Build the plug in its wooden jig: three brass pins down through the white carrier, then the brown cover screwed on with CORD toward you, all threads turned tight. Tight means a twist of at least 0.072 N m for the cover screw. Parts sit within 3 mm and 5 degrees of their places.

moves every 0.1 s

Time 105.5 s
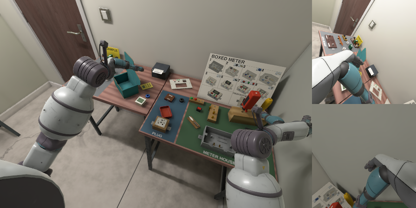C549 R624614332549541577587476457119t521486652i530630654m506630655e568661205 L470600400578542547560471426119t521513652i530370654m506370654e387638280

hold
Li499500500m500502500
Li497500500m500524498
Li494500500m500554482
Li493500499m502567454
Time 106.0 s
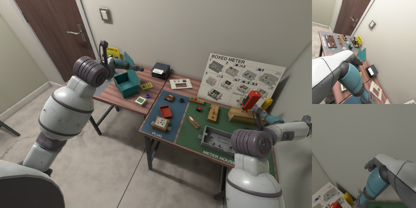C549 R624614332549541577587476457119t521486652i530630654m506630655e568661205 L470600400578542547560471426102t521514652i526371653m505411645e387638280

Lm503549448
Lm502521462
hold
Lm500502492
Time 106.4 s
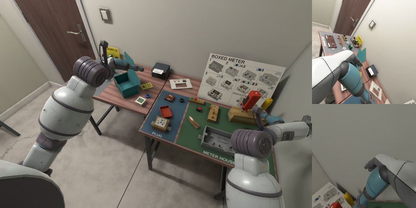C549 R624613332549541577587476457119t521486652i530630654m506630655e568661205 L470600400578542547560471426083t521514652i522375654m508445598e387638280

Li499501500m500501495
L505503500500502501500t500497501i499504500
L513507500501504504500t500493501i500507500
L523512500501507507500t500490501i500507499
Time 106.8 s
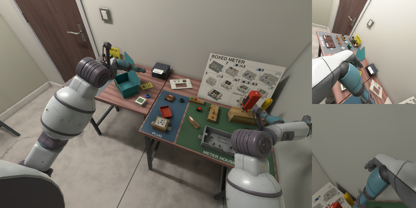C549 R624613332549541577587476457119t521486652i530630654m506630655e568661205 L474602400578545544559473423074t522509653i521383656m508446594e387638281

L531516500502510509500t500489501i500507499
L538519500502512511500t500490500i500507499
L542522500502513513500t500490500i500508500e506494519
L544523500503514513500t500489500i500510496e508493522
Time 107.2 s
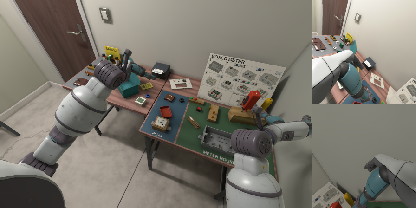C549 R624613332549541577587476457119t521486652i530630654m506630655e568661205 L489611400576557532548485414056t522496653i522392655m508446594e390636287

L545524500503515513500t500490499i501511491e511494522
L545525500502515513500t500490493i502510485e515495522
L546522500502514513500t502490486i503509484e518495524
L546523499502514513500t502490483i502509490e520495524
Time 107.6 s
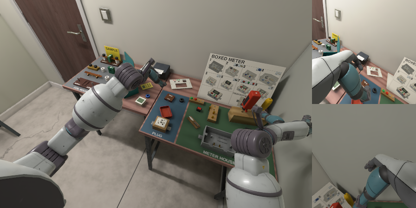C549 R624613332549541577587476457119t521486652i530630654m506630655e568661205 L508621399569570519531495405034t523481644i524407637m508446594e396634297

L546525499503514513500t502494487i502509496e522496524
L546522500503514513500t500493492i501510499
L546523500503514513500t500492497i501505500
L546523500502515513500t500490499i501505500
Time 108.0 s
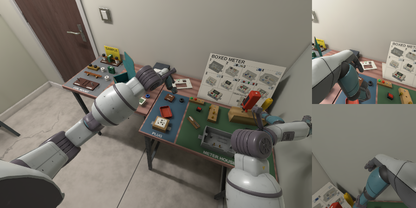C549 R624613331549541577587476457119t521486652i530630654m506630655e568661205 L527632398558581509512503401020t524472634i526417635m508446593e406632306

L546524499502515513500t500492500i500504500
L546523499502514513500t500493500e532491524
L546523499503514513500t500501499i500503499m500500499e533490523
L546523499503514513500t501495497i502509496m500500497e536489522
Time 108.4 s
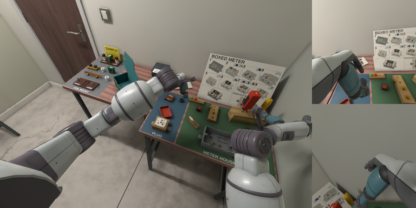C549 R624613332549541577587476457119t521486652i530630654m506630655e568661205 L545642398542591502490507401012t524466633i526421635m508446593e420629316

L547525499503514513500t500501500i500501500m500499500e539490521
L547524499503514513500t500498501i499498501m500500501e541489520
L547524499503514513500t500498500i499499501m500500501
L547523499503514513500t500498501i500498501
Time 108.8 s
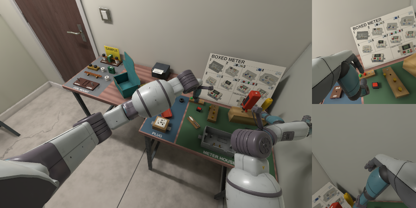C549 R624613332549541577587476457119t521486652i530630654m506630655e568661205 L564652397524597499469506405008t524463633i526423635m508446593e436624324

L547524498502514513500t500499500
L545524498502513513500
L542521498503512512500e545484510
L535518498503511509500
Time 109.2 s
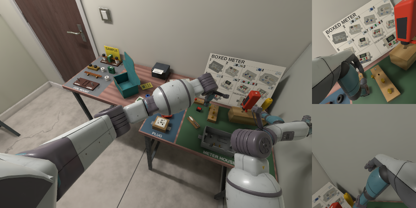C549 R624614332549541577587476457119t521486652i530630654m506630655e568661205 L581662397505600499451501413009t524463633i526421635m508446593e456618329

L526513499502508507500
L515509499501505504500
L507503500
hold
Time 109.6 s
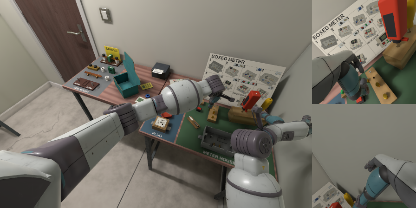C549 R624614332549541577587476457119t521486652i530630654m506630655e568661205 L587665397500600500445500416009t524463633i526421635m508446593e465615330

hold
hold
L500501500
hold
